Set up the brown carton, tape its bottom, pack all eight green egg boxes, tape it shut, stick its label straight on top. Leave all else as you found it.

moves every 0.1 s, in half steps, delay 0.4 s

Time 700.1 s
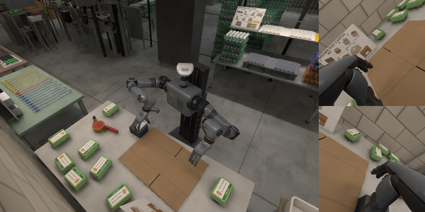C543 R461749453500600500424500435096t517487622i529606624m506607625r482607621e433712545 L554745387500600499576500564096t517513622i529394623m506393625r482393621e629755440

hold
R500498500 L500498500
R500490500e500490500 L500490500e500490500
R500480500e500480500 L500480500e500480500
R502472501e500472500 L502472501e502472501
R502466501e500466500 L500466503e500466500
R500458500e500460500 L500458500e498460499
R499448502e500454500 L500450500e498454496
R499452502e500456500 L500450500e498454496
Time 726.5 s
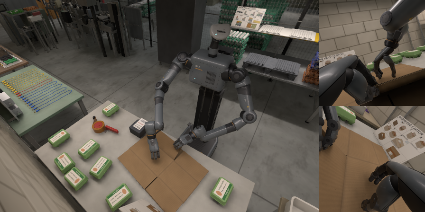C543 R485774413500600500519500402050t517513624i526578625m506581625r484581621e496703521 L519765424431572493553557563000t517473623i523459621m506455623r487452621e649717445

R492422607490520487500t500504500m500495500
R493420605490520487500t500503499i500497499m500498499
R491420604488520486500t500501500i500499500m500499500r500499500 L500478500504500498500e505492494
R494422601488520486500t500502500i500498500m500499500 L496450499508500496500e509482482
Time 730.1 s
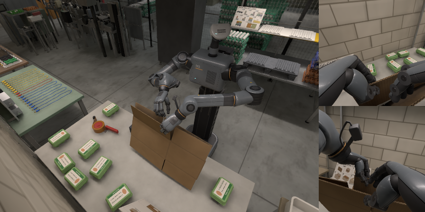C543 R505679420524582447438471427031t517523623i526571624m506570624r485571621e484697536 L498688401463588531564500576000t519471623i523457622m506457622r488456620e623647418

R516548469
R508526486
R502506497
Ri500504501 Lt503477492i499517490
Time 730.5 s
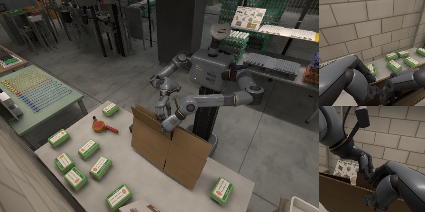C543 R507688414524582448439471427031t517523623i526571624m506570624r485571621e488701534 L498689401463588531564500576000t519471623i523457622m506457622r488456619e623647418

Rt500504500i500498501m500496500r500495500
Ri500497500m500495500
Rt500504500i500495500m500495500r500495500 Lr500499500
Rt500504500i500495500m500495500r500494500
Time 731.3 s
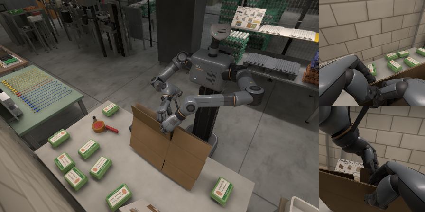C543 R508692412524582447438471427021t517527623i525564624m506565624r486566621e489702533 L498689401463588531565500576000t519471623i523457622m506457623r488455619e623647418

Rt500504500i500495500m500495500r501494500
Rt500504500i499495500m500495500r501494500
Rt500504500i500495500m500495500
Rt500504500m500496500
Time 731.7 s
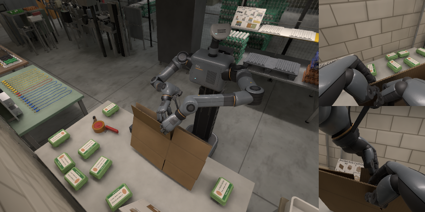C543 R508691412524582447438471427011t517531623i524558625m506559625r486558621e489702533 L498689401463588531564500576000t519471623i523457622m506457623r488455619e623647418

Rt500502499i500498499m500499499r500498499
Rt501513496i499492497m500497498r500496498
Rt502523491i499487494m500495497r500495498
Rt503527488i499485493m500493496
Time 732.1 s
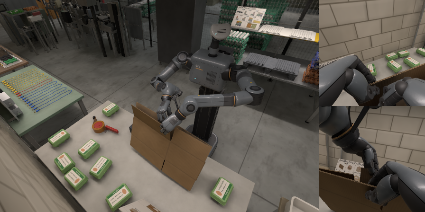C543 R508691412524582447438471427002t517535624i524553625m506553625r487553622e489702533 L498689401463588531564500576000t519471623i523457622m506457623r488455619e623647418

hold
Rt504527489i499484493m500493497r500495498
hold
hold
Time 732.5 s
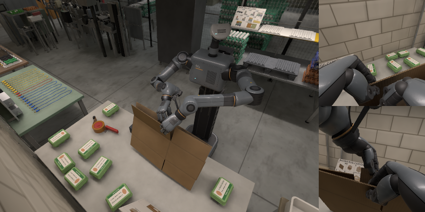C543 R508691412524582447439471427000t517537623i524551624m506552624r487552621e489702533 L498689401463588531564500576000t519471623i523457622m506457623r488455619e623647418

Lt502477492i499518490m500504498r500501500
R503500510504500498500 L496500492505498496500
R507496528510496493500e484486511 L485506471516494489500
R510490543518492489500 L475514451522492484500
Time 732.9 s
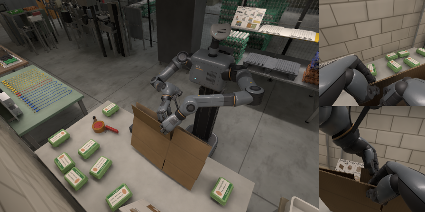C543 R508691412524582447439471427000t517537623i524551625m506552624r487552621e489702533 L498689401463588531564500576000t519471623i523457622m506457623r488455619e623647418

R510488550521490489500 L469518444526490482500
R508490556518488489500 L475514443524488485500
R496492565509484494500 L494506432512484491500
R483494572503480500500 L514500418501480498500
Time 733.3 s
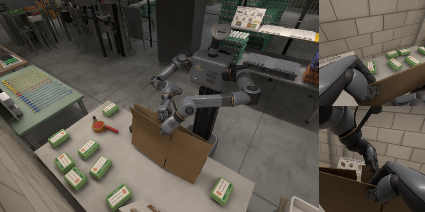C543 R510691416527584452439477424000t517537623i524551625m506552624r487552622e488701534 L496690396467587537562491578000t519472623i523458622m506457623r488456619e619647419

R468496571502480501500 L531496416497478500500
R453498565503480500500 L546498422497478500500e509494494
R437498557503478500500 L558500426499478502500
R421498548500480500500 L571498433499478502500
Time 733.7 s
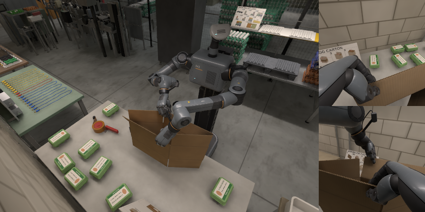C543 R509690431537586465448488415000t517538623i524552625m506552625r487552622e483699545 L493692380469584545551475582000t519472623i523458622m506457623r488456619e600651424

R411498535500480500500 L583498447499478502500
R402498523503480500500 L593496463497478500500
R397498507502480501500 L600498478498478499500e604482481
R399498494500482500500 L597500491500480500500e601480489
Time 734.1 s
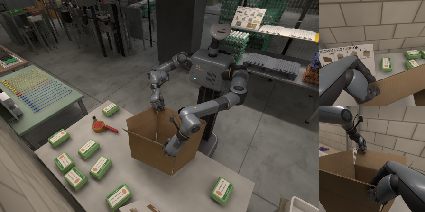C543 R498690442541586471461488409000t517538623i524552625m506552624r487552622e481697556 L503692366463584540539475589000t519472623i523458622m506457623r488456619e603650423

R418498486501486498500 L575498504500486500500e582484497
R436500482501490498500 L559498512500490500500i499518489m500503498e566486502
R443500479502492501500 L552498514500490500500
R445500476502492501500 L552498517500490500500
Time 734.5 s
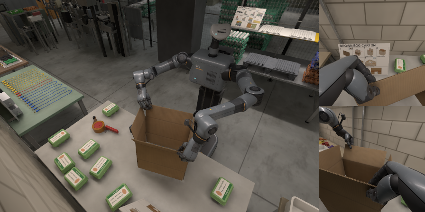C543 R477690445545586478476488404000t517538623i524552625m506552624r487552622e479693559 L522692359457584532524476594000t519472623i523458622m506457623r488456619e623648418

R449498471502492501500 L550498523500490500500
R451500465502492501500 L549500527500490500500
R451500463502492501500 L548500529500490500500
R461500463502492501500i499483492m500492496r500494497 L533498520501488498500
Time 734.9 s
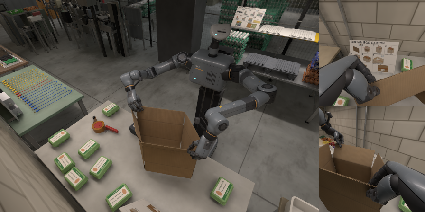C543 R464690441548586482485488402000t517538623i524552625m506552625r487552622e477688550 L534692362454584528516476596000t519472623i523457622m506457623r488456619e639645419

R486500469502490501500 L494498498501486498500t501477492i498520488
R508502473502486501500 L459498481500484500500
R519502472503482502500 L441498478500482500500
R524502465503482502500 L438498483500480500500
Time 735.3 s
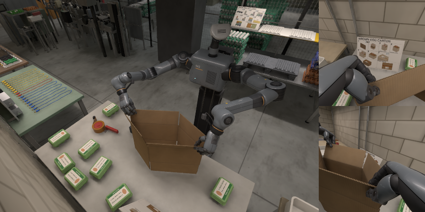C543 R454690434550586486493488401000t517538623i524552625m506552625r487552622e477681536 L544692368452584525508476597000t519472623i523457622m506457622r488456619e650643421

R529498462502482501500 L438498488499482502500e429500491
R528500466502486501500 L449502494499484502500
R519508482502492501500 L473508499
R505516496 L493516502
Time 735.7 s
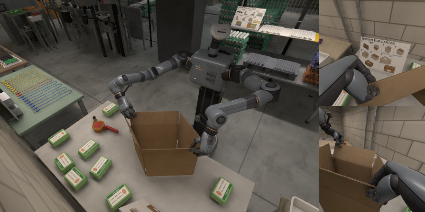C543 R456690427551586492505488401000t517537623i524551625m506552625r487552622e480675525 L535692364450584519495475597000t518472623i523457622m506457623r488456619e643644420

R500520503 L502516501
R500516503 L502516501
hold
hold
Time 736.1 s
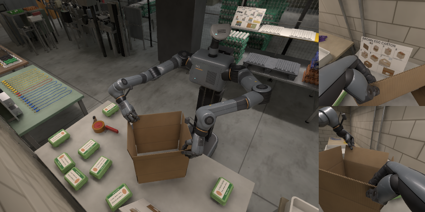C543 R460691422551586497514488402000t517537623i524551625m506552625r487552622e484669515 L526694362448584514486475596000t518472623i523458622m506457623r488456619e632645418

hold
R500500500t503516494i499490496m500496498r500497499 L502502501t501486497i499512494m500502499
Rt500503499i500498499m500499499r500499500 Lt500498500i500502499m500501500
Rt500499500i500501500m500501500r500501500 Lt500501500i500499500m500499500r500499500
Rt500499500i500501500m500502500r500502500 Lt500501500i500498501m500498500r500498500
Rt500499500i500502500m500502500r500503500 L499502502t500501499i500497501m500497500r500497500
Rt500498500i500502500m500503500r500503500 Lt500501499i500496501m500497500r500497500
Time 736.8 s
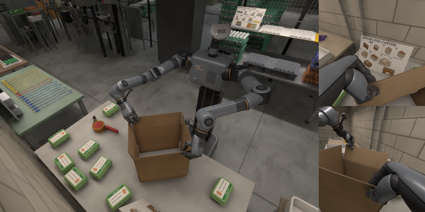C543 R460694422551586497514489402000t517537623i524552625m506552625r487551622e484671515 L526696362448584514487475596000t519473623i523458622m506457622r488456619e632646418

Rt500493500i501510500m500508500r499514501 Lt499505500i501488501m500489501r499493500
Rt500488500i502516499m500513500r498520501 Lt498510500i503472500m500477503r498482502
Rt500488500i501514500m500514500r499515499 Lt498511500i502474501m500481502r498478502
Rt500494500i501509500r499510498 Lt499505500i502483501r499484501
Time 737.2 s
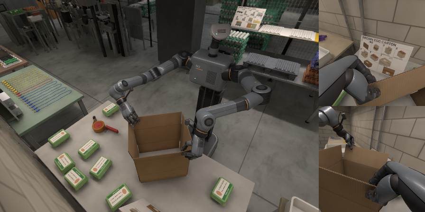C543 R460694422551586497514489402003t517535624i524554625m506554625r487554622e484671516 L526697362448584514487475596003t519475623i523456622m506455622r487454619e632646418

Rr499507497 Lt500499500m500493499r499491500
Lt500495501m500496500
Rr500503498 Lt500495500m500497500
Rr500502499 Lt500495500
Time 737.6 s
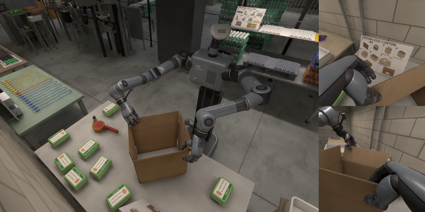C543 R460694422551586497514489402028t517523624i526569625m506568625r485571622e484671516 L526697362448584514487476596035t517485623i525432624m506435625r486434621e632646418

Rr500501500 Lt500495500
Rr500500501 Lt500495500
Rr500499501
Rr500497501 Lt500497500
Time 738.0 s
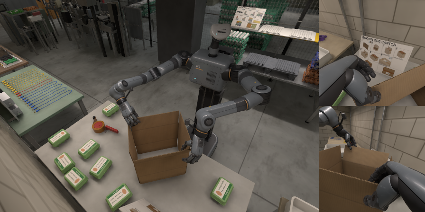C543 R460694422551586497514489402031t517523624i526571625m506571625r485577619e484671516 L526697362448584514487476596035t517481624i526429624m506430624r485429621e632646418

R500488500r500497501 L500488500
R500460500r500496501 L500460500
R500434500r500495501 L502434501
R502424501 L503424502t500501500
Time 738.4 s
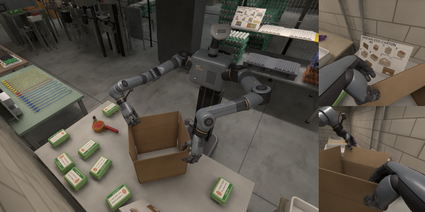C543 R460694422551586497514489402031t517523624i526571625m506571625r485577620e484671516 L526697362448584514487476596031t517477624i526429624m506430624r485429621e632646418

R502436501r500498500 L502434501
R502466501 L500466500503500500500e496484505
R500492500 Le498490503
L498502499
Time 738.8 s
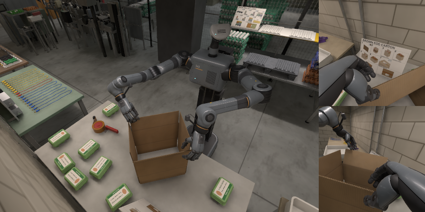C543 R460684422551586497514489402031t517523624i526571625m506571625r485572621e484667515 L526687362448584514487476596030t517476624i526429624m506430624r485429621e632644419

hold
L502490501
L502468501
L502448501
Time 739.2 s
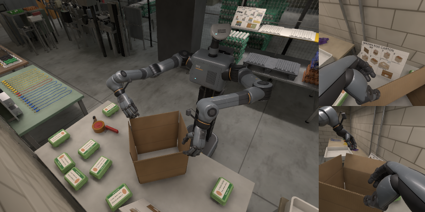C543 R460678422551586497514489402031t517523624i526571625m506571625r485571621e484662513 L526680362448584515487475596031t517477624i526429624m506430624r485429621e631640419

L500442503
L499452502
L499474502
hold
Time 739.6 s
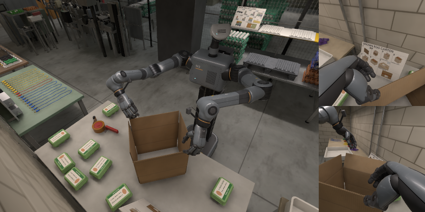C543 R460678422551586497514489402031t517523624i526571625m506571625r485571621e484662513 L526676362448584515486475596031t517477624i526429624m506430624r485429621e631639420

hold
hold
L500500500 B495500493
B483500478
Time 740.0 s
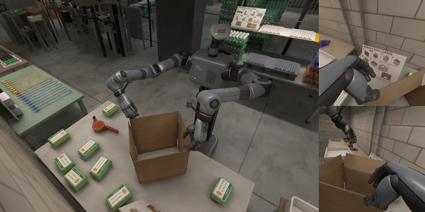C543 R460678422551586497514489402031t517523624i526571625m506571625r485571621e484662513 L526668362448584515486475596031t517477624i526429624m506430624r485429621e630637420

R500496507 L501496506 B470501460
L502490517 B459502445
L503486525 B451503436
R511492526 L507488523497502500500 B448503433
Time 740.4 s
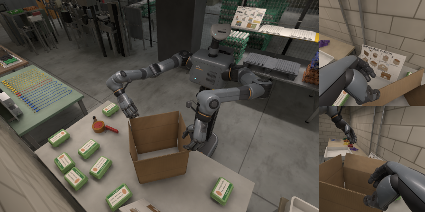C543 R459679424551586497513489401031t517523624i526571625m506571625r485571621e485662514 L525669363448584515488475596031t517477624i526429624m506430624r485429621e629636421

B449503435
B454503442
R504502485 L501506486 B463502454
R490514477 L489518479 B476501472
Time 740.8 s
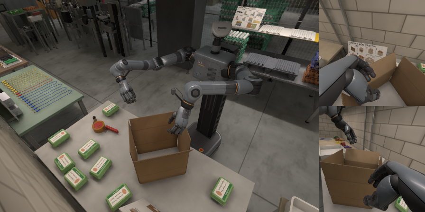C543 R452679463550586489496489401031t517523624i526571625m506571625r485571621e492663546 L507669393452584524504475597031t517477624i526429624m506430624r485429621e623636430

R484516478 L486518479 B490500490
R491508486 L494510485 B503500497
B513500494
B523500486
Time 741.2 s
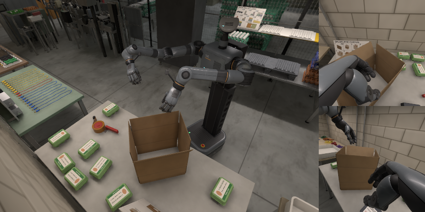C543 R457676506546586479479488403031t517523624i526571625m506571625r485571621e509662579 L499666427456584531521476595031t517477624i526429624m506430624r485429621e615636443

L496500502500498500500 B532500478
R489506504 L488504503 B540499473
L486506502 B547499469
B553498467
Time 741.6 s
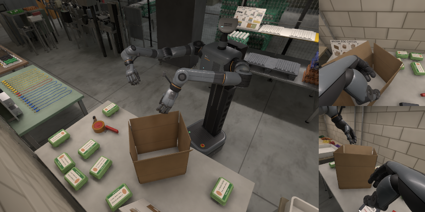C543 R454677504546586479478489403031t517523624i526571625m506571625r485571621e509662581 L495668425456584532522475594031t517477624i526429624m506430624r485429621e613637444

B557498466
L500500500500502500500 B559498465
B560498466
L499500502 B559498466
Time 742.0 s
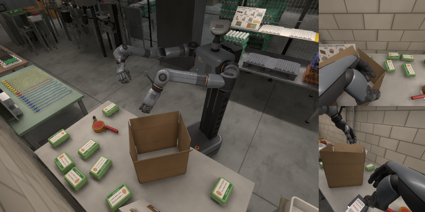C543 R433678510544586476470489405031t517523624i526571625m506571625r485571621e496662582 L467668428459584535529475593031t517477624i526429624m506430624r485429621e589637437

B556498468
B551498470
B545499474
B538499479
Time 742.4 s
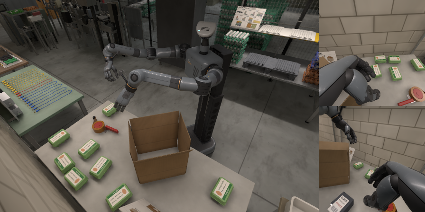C543 R406678518542586471460489409031t517523624i526571625m506571625r485571621e477662583 L431668433463584540539475589031t517477624i526429624m506430624r485429621e554637429

B529499484
R507496498 L510496497 B520500488
L508496499 B510500496
B503500503
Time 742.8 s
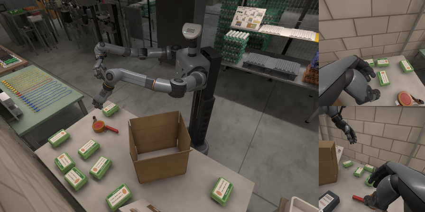C543 R383678528539586468452489413031t517523624i526571625m506571625r485571621e459662586 L400668440467584543547475585031t517477624i526429624m506430624r485429621e521637425

B500500512
B500500526
R501500496 L502500497500498500500 B500500539
L499502492 B500500550
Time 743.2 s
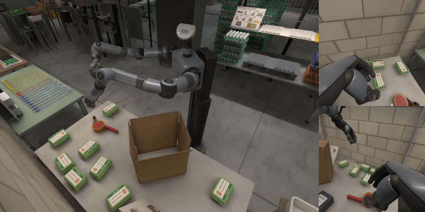C543 R375679531538586466450489414031t517523624i526571625m506571625r485571621e452662587 L390668443469584544549475583031t517477624i526429624m506430624r485429621e508637424

R499500492 B500500559
R504498495 L504500495 B500500567
B500500572
R504498501 B499500575
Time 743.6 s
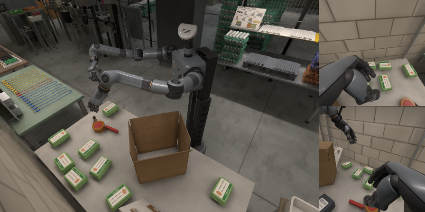C543 R377678515541586469457488410031t517523624i526571625m506571625r485571621e449662580 L400668429464584540541475588031t517477624i526429624m506430624r485429621e516637421

B499500577
B500500577
L503500500 B501500573
B500500568
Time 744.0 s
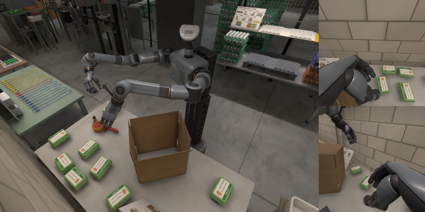C543 R386678478546586479477489403031t517523624i526571625m506571625r485571621e443662557 L425668398457584533523475594031t517477624i526429624m506430624r485429621e539637415

R499498502 L499498502 B500500561
B500500551
R498498506 B500500540
L496500505 B500500529
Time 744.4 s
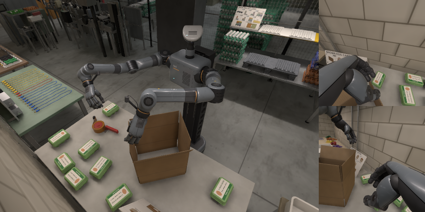C543 R404678440550586490499489401031t517523624i526571625m506571625r485571621e441662530 L460668371451584522501475597031t517477624i526429624m506430624r485429621e568637413

L495500504 B500500517
R495500504 L493500502
hold
hold
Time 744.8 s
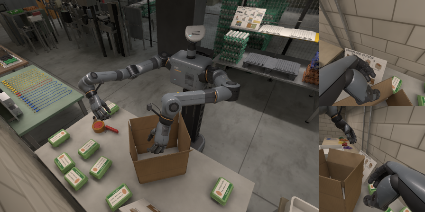C543 R420678418550586497513489402031t517523624i526571625m506571625r485571621e444662511 L486668358448584515487475596031t517477624i526429624m506430624r485429621e587637416

hold
hold
hold
R501496498499500502500t500505500i500495500m500495500r500496500 L502498501495502506500t500495500i500504500m500504500r500505500
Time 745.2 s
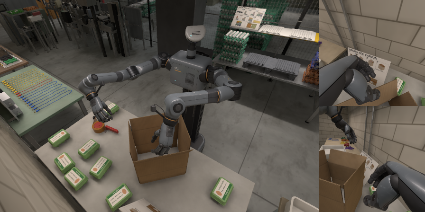C543 R421678416551586498515489402031t517523624i526571625m506571625r485571621e445662508 L488668357448584514485475596031t517477624i526429624m506430624r485429621e591637417

R502494497500500503500t500510500i499494500m500490500r501490500 L500494503488506513500i499509500m500510500r501510500
R502494497499500504500t500505500i499494500m500495500 L502490507483510520500t500495500i499510500m500505500r500505500
R505492496499500504500t500505500i499494500m500494500r500495500 L503486512479512524500t500496500i500505500m500505500r500505500
R505492496499502504500t500502499i500497499m500499499r500498500 L502486517477512527500t500496500i500503500m500503500r500503500
